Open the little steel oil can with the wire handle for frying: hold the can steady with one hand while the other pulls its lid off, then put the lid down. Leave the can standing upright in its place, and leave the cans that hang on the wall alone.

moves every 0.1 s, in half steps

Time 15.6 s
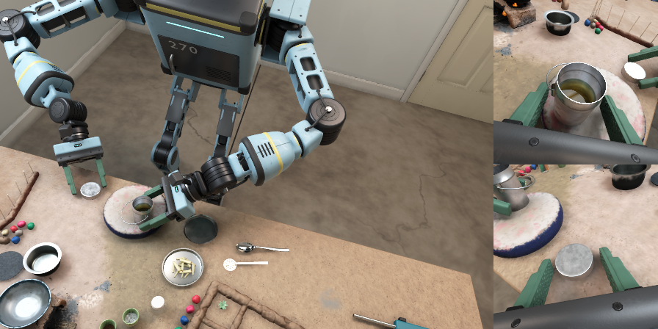C547 R430700398541550424412500453070e357654496 L465693377418551473469500595076e573645430

hold
hold
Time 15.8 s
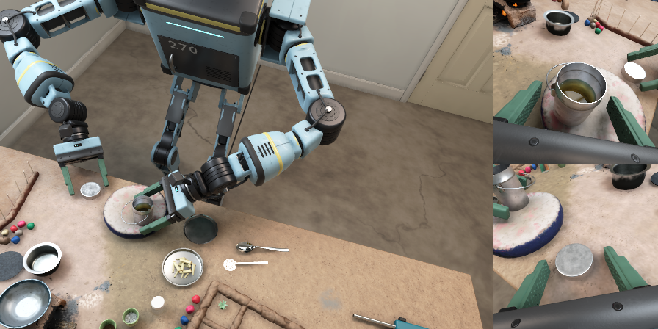C547 R430700398541550424412500453073e357654496 L465693377418551473469500595087e573645430

hold
R503500501e501508504 L503500501
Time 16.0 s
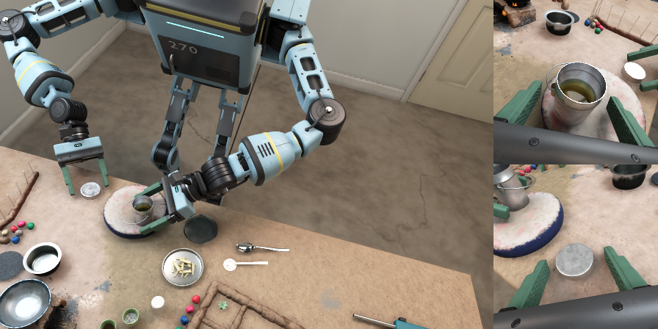C547 R430700398541550424412500453074e357654496 L465693377418551473469500595087e573645430

R498490507e496508512 L514492503
R493474517500500500512e490500519 L527482510500500500507
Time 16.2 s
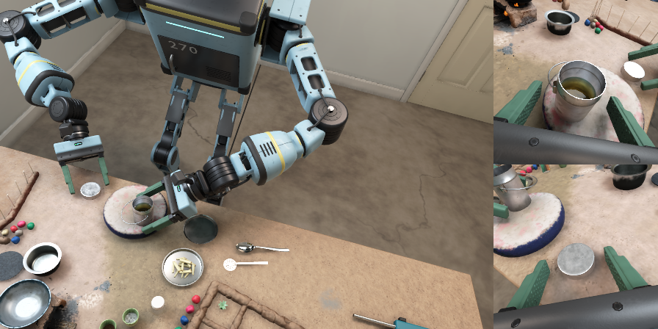C547 R430699399541550424412500453074e357655497 L467692377418551473469500595088e574644430

R484448527 L546468515
R482428534500500500524 L559454521500500500509
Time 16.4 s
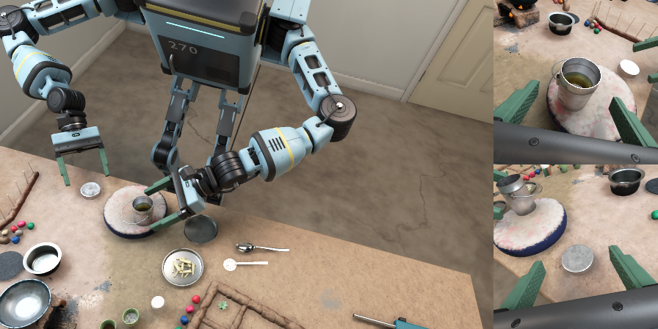C547 R428692403541550424412500453092e355653500 L472688379419551473469500595101e579642432

R481416535 L566442523
R482416534500500500512 L563438522500502500507e563462528
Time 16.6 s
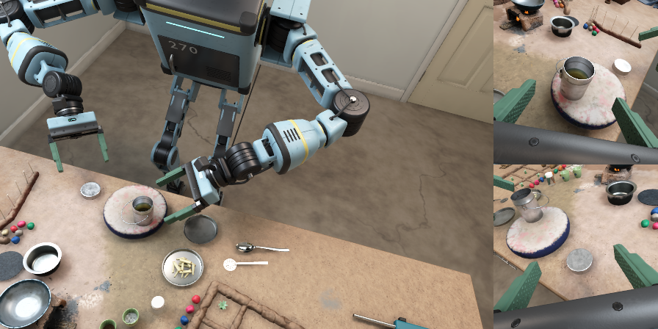C547 R426683407541550424412500453105e352648504 L480681382418551473469500595109e587639434

R486434526 L548450517e547470524
R491460516 L529468511e532484518
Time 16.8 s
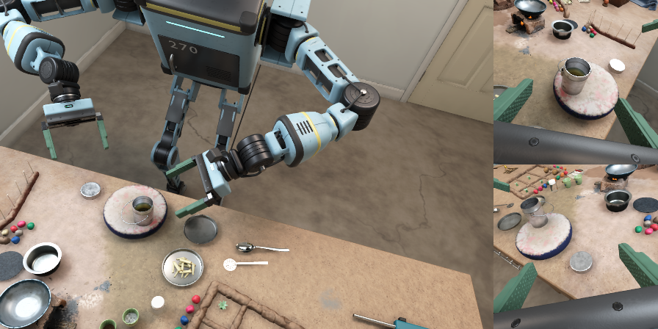C547 R425676409541550424412500453110e349644507 L484677383418551473469500595110e593635437

R496482506 L512484504500500500500e513494508
L503496501
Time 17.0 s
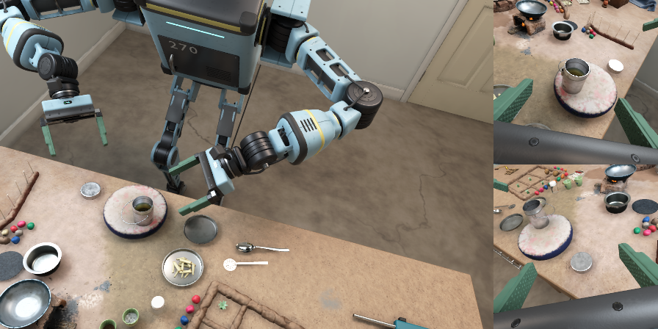C547 R424675410541550424412500453110e349642508 L485675384418551473469500595110e595634438

hold
hold
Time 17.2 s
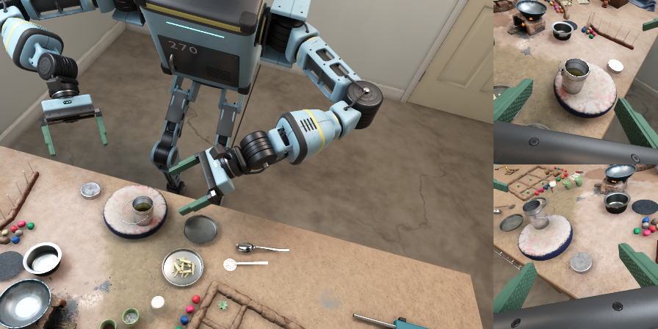C547 R424675410541550424412500453110e349642508 L485675384418551473469500595110e595634438

hold
hold
